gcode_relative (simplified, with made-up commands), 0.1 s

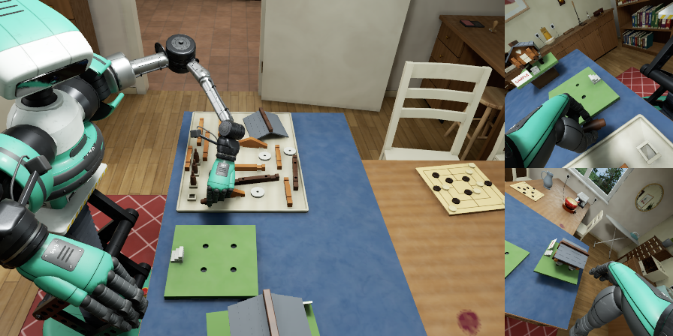R 378 -461 401, 0 0 -100, 100 0 0, 96, tips 15 -12 123, 21 106 124, 4 106 125, -13 107 122, -28 104 102. L 409 81 73, -19 0 -98, -5 100 1, 5, tips 16 -33 124, 16 -61 125, 6 -45 63, -10 -42 56, -22 -41 51. Base. Camera 621 -741 915, -8 76 -64, 99 13 3

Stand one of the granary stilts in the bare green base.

T2 G91 G1 X7.3 Y-8.1 Z0.6 A0.7 B-5.2 C1.7 S0.0
